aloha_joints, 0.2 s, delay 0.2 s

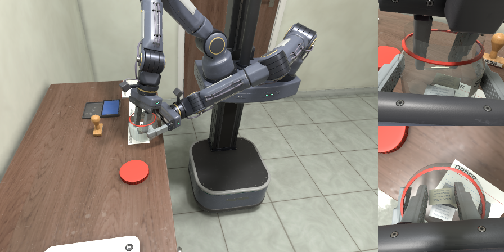R joints 78 25 49 108 -66 38 -119, 392 -514 71, 25 -23 -94, -78 -62 -5, 35. L joints -41 103 39 57 -14 -36 136, 383 -505 64, 41 -91 -9, -91 -42 0, 95. Torso joints 523. Camera 1092 -479 630, -76 15 -63, 16 99 3
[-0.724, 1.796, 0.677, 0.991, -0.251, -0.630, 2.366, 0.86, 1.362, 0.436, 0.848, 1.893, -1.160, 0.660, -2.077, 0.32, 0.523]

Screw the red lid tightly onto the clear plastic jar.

[-0.723, 1.797, 0.677, 0.991, -0.252, -0.631, 2.367, 0.78, 1.523, 0.247, 1.023, 1.926, -0.899, 0.707, -2.258, 0.36, 0.523]
